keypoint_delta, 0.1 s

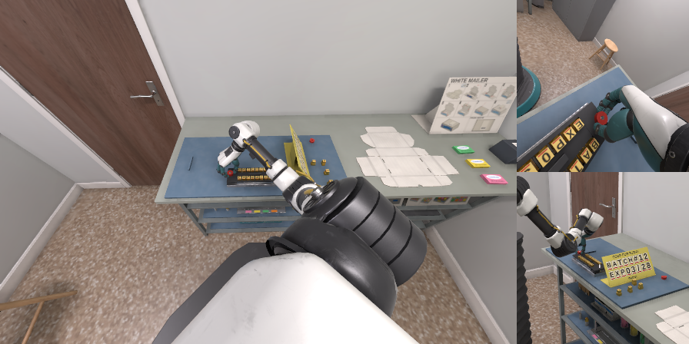R -127 629 470, 1 100 0, -92 0 -39, 21, tips 15 30 124, 24 64 125, 6 66 125, -10 40 63, -21 39 57. Base. Head -46 53. Camera 1548, 0 80 60, 100 0 0

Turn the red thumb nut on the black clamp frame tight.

R499499500489501481512501519t500511497i499496499m500495499r500500497l500501498 B500500500
